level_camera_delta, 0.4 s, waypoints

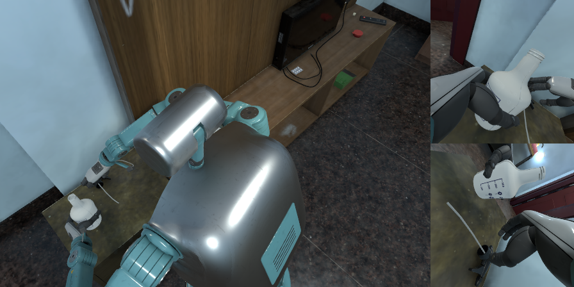R -464 1136 613, -26 94 22, -74 -4 -68, 43, tips 15 18 124, 21 75 125, 4 76 125. L -465 1124 469, 24 39 89, 96 -24 -15, 67, tips 15 -5 125, 21 -87 126, 4 -87 125. Base. Camera 1225, 1 82 58, 100 -1 0

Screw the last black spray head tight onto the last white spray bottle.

R494525507500499500501t500500500i500500500m500500500 L500500500500500500485t501482500i499513500m500507499 B500500500
